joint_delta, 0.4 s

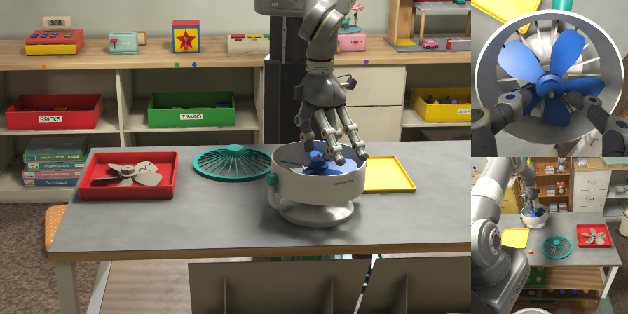R joints -19 71 -7 51 -9 65 -49, 779 208 161, 5 2 -100, 72 69 5, 47, tips 0 -36 176, 30 125 157, 0 34 178, -30 125 157. Torso joints 907. Base. Camera 2265 425 747, -89 -25 -38, -27 96 -1

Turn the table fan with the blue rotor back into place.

R506374492724568374533499t500500500i500500500m500500500r500500500 B500500500
